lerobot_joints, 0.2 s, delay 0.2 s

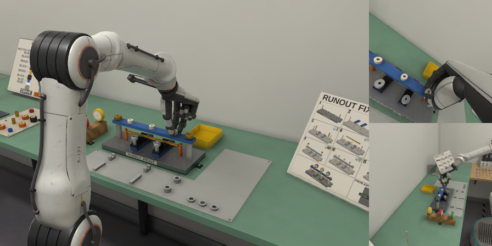R joints -8 6 107 -17 36 5, 657 99 106, -1 3 -100, 100 0 -1, 13, tips 21 51 176, 33 85 178, 9 85 177, -14 61 79, -31 59 72. Torso joints 373. Base. Camera -307 -487 651, 79 45 -42, 49 -87 0
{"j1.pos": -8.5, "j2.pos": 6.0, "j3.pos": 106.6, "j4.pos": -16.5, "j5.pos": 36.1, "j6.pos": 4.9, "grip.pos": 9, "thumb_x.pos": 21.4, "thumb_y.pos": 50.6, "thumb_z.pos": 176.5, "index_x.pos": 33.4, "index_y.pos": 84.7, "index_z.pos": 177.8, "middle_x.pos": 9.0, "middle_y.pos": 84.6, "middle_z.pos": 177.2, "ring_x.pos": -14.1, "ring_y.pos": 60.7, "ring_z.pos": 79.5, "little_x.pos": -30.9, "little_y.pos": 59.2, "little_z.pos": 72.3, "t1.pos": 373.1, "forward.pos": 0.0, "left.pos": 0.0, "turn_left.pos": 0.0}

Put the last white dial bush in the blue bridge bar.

{"j1.pos": -8.5, "j2.pos": 6.2, "j3.pos": 106.9, "j4.pos": -16.5, "j5.pos": 35.6, "j6.pos": 5.3, "grip.pos": 0, "thumb_x.pos": 22.4, "thumb_y.pos": 59.2, "thumb_z.pos": 174.2, "index_x.pos": 32.6, "index_y.pos": 79.4, "index_z.pos": 176.0, "middle_x.pos": 8.9, "middle_y.pos": 80.8, "middle_z.pos": 175.6, "ring_x.pos": -14.3, "ring_y.pos": 61.0, "ring_z.pos": 78.8, "little_x.pos": -30.4, "little_y.pos": 59.2, "little_z.pos": 72.4, "t1.pos": 373.0, "forward.pos": 0.1, "left.pos": 0.1, "turn_left.pos": 0.0}
